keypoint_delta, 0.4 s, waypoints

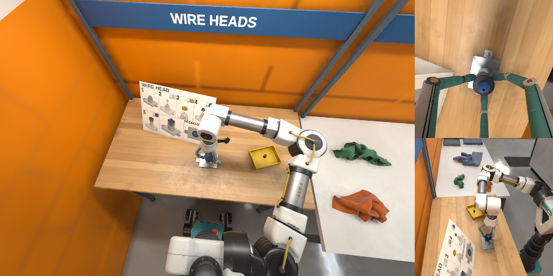R 4 831 325, 0 100 0, -40 0 -92, 39, tips 0 -26 199, 22 13 199, -23 14 199. Base. Head 5 62. Camera 904, 0 88 47, 100 0 0

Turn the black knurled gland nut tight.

R499500501521500449479500549t500520494i474487491m524480490 B500500500
